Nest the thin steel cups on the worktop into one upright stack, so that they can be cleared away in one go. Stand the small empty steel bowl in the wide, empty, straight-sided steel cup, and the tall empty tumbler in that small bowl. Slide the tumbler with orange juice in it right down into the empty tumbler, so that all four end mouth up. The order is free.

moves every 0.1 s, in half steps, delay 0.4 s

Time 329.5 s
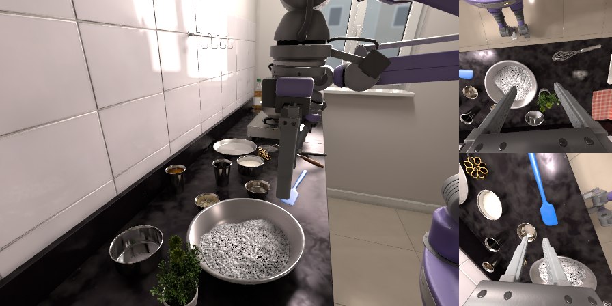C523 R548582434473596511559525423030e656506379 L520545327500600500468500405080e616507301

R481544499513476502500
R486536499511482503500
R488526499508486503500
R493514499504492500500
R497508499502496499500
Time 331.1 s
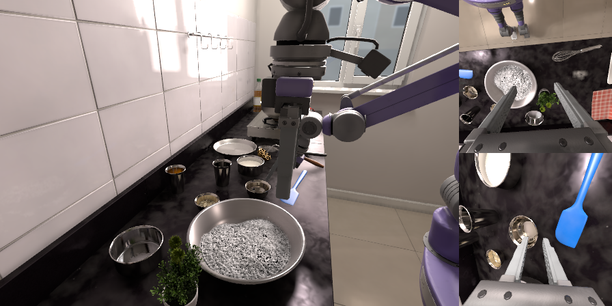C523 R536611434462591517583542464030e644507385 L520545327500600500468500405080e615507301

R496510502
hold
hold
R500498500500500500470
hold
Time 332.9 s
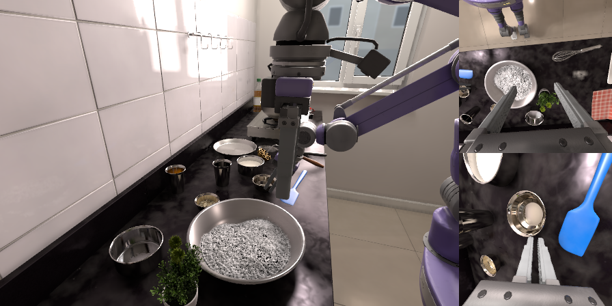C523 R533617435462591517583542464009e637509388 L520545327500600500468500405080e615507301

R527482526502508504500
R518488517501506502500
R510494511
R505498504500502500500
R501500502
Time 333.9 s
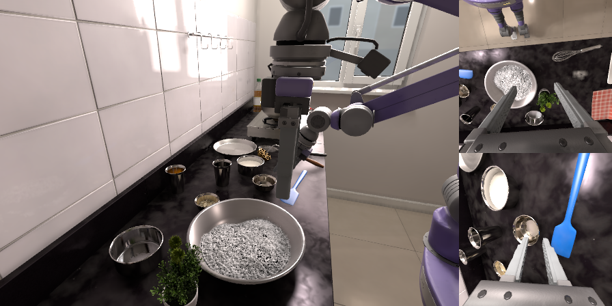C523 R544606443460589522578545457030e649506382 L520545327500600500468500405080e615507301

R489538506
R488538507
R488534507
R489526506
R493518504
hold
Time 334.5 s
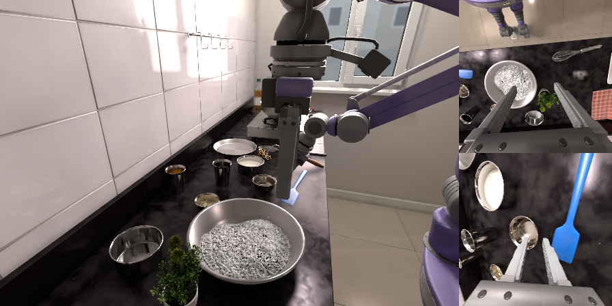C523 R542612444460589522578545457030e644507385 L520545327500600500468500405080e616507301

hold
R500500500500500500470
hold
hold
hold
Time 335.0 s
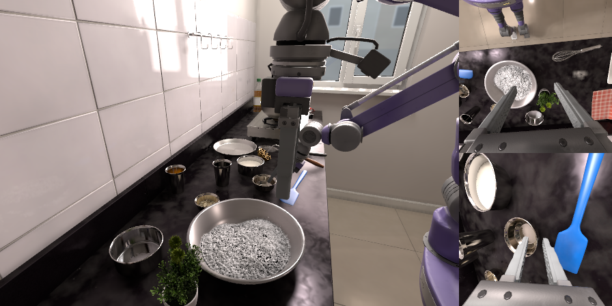C523 R540619445460589522578545457030e638508388 L520545327500600500468500405080e616507301

hold
hold
hold
hold
R499486498
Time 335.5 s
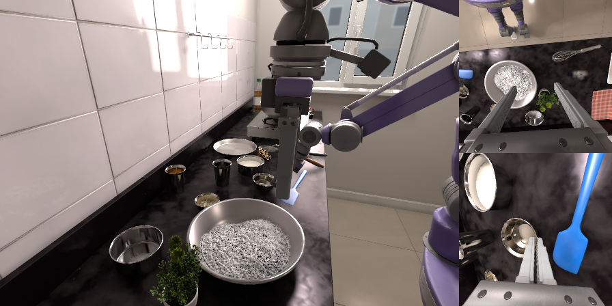C523 R540619445460589522578545457004e638508388 L520545327500600500468500405080e615507301

R495472496500498500500
R480456483501496502500
R463442468501494502500
R443440453501490502500
R432446443501488502500
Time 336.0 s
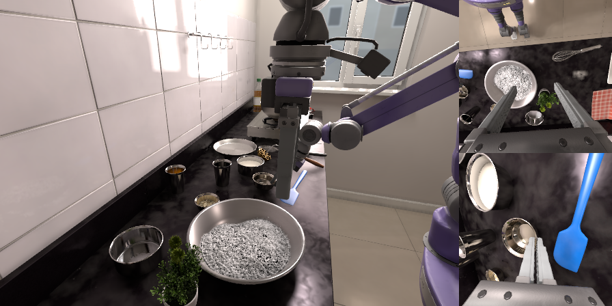C523 R540616445460589522578545457003e639508388 L520545327500600500468500405080e615507301

R423456436501486502500
R422464433501486502500
R418476430499486503500
R417486429499484503500
R417494429501484502500
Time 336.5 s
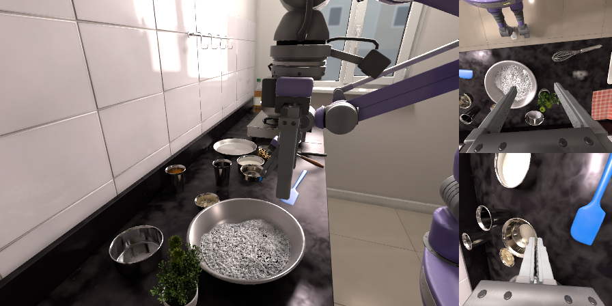C523 R526602433458589519581546464003e641508386 L520545327500600500468500405080e615507301

R417498429501486502500
R417500429499486503500
R417500429499484503500
R418500430499484503500
R418500430501486502500
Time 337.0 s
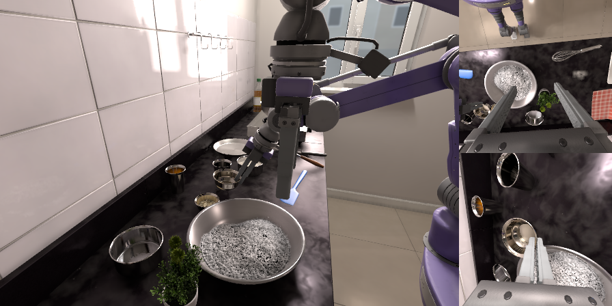C523 R503597414455588513585547476003e630511387 L520545327500600500468500405080e616507301

R417500429501486502500
R417502429499484503500
R417504429499484503500
R417508429499486503500
R421510431499486503500
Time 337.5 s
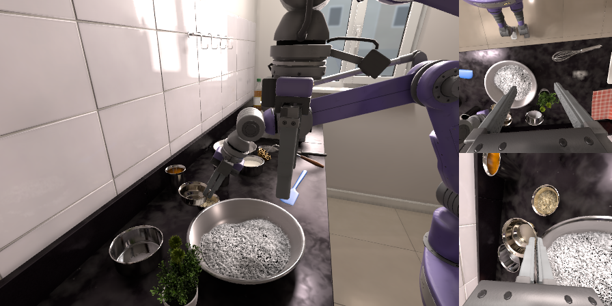C523 R480597394453588507587548488003e613519385 L520545327500600500468500405080e616507301

R426512437499486503500
R438512447501488502500
R451512458501492502500
R467508472499494503500
R482504483
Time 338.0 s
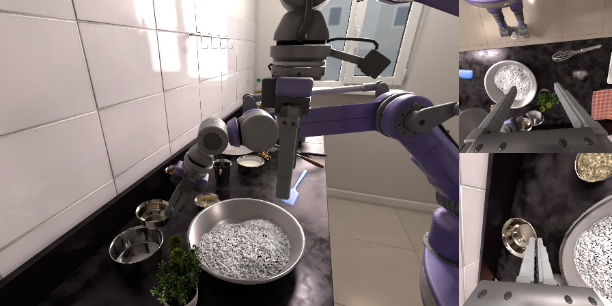C523 R457599374451587500587549501003e593535380 L520545327500600500468500405080e616507301

R492500493
hold
hold
hold
hold
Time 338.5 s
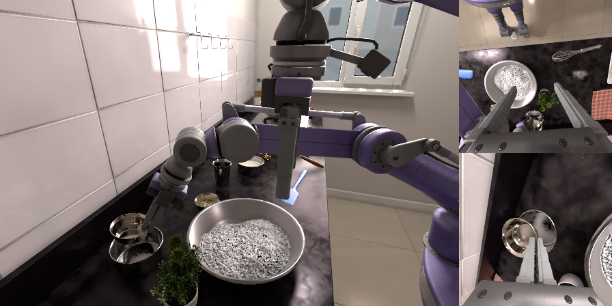C523 R447602365450587497587550506003e582552376 L520545327500600500468500405080e616507301

R498508501
R498518501501500497500
R498530501500500496500
R500542500500500496500
R500546500502500495500
R500544500502500495500
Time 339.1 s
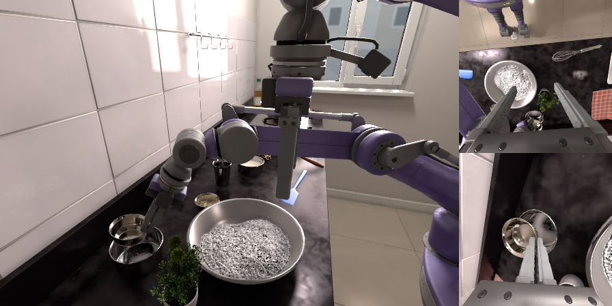C523 R447602366450587497586550506003e581553376 L520545327500600500468500405080e615507301

R500534500500500496500
R502526499500500496500
R502518499
R500510500499500498510
R500504500
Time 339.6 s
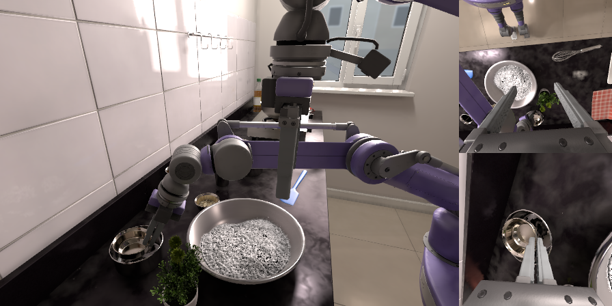C523 R447614366455589498589546506003e579559375 L520545327500600500468500405080e615507301

R500502500
hold
hold
hold
R504490500
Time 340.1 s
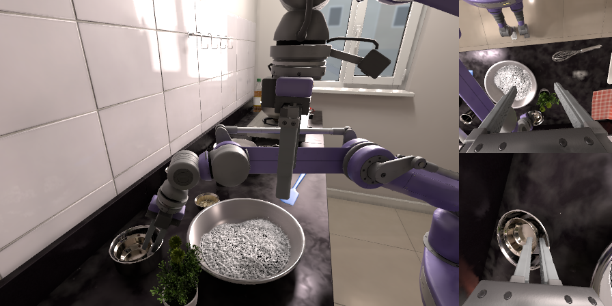C523 R447617366456590497590544506013e578562375 L520545327500600500468500405080e615507301

R509476500
R512454501
R510440502
R511440508498504501500
R511448517496510502540
R519460535493520504540
R528468553488532507540
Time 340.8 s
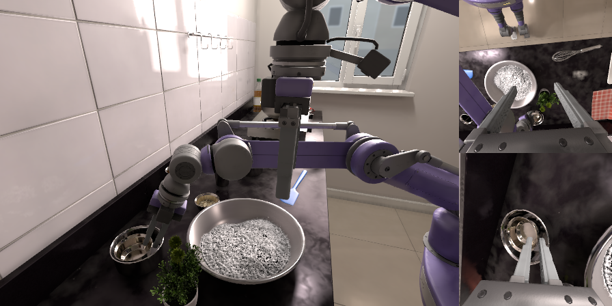C523 R448612366457590497590544506013e579558376 L520545327500600500468500405080e615507301

R537472571483544507540
R542474584480550509540
R545480589479552511529
R548486590477554512500
R549492592477556512500
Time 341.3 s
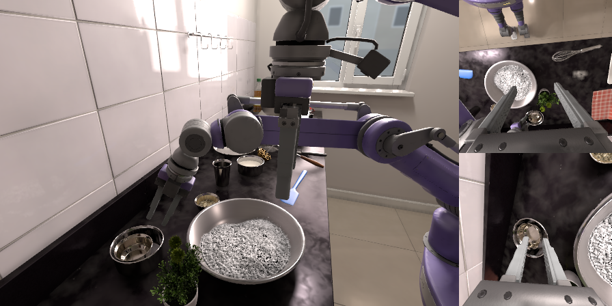C523 R453599373454589499588546490036e586544379 L520545327500600500468500405080e615507301

R548496595475554513500
R548498595475554513500
R548500595475554513500
R549500592476552515500
R549498592474552516500
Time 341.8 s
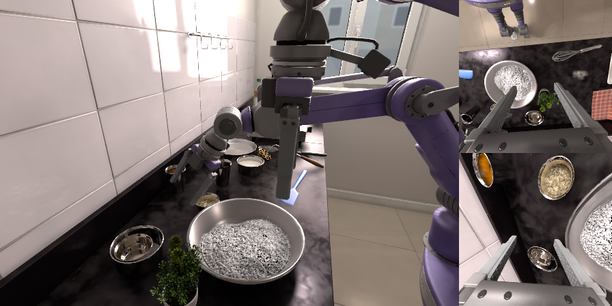C523 R466594398446584506564547439080e603526386 L520545327500600500468500405080e615507301

R548500595474552518500
R547502593475550518500
R546504587477546517500
R542506580477542517500
R536506569481536515500
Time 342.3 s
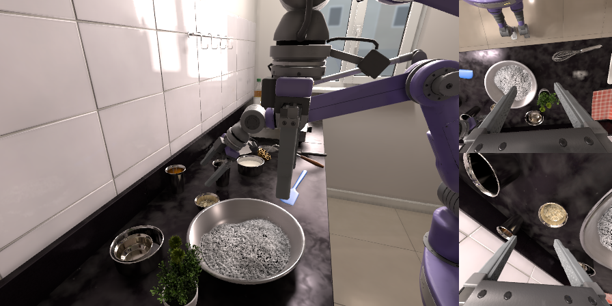C523 R479593424439578516518533407080e615518391 L520545327500600500468500405080e615507301

R529506559484530513500
R523506547488524511500
R519504535491520509500
R513502525494514506500
R507502514496508502500
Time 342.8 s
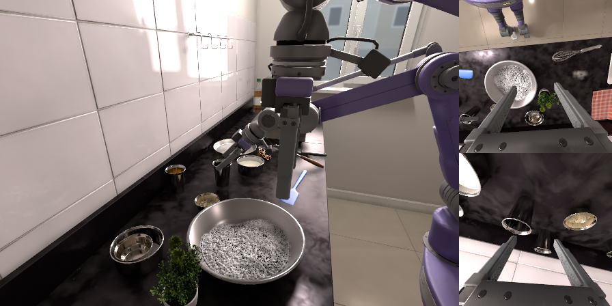C523 R492595447436572526474511404080e622515394 L520545327500600500468500405080e615507301

R504502507
R501500502500500500500
hold
hold
R496508502
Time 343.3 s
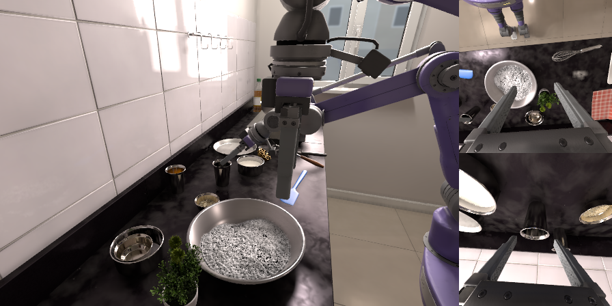C523 R496596456435570530458500409080e623514395 L520545327500600500468500405080e615507301

R489518506
R481528508
R474534511
R473528512
R473522514
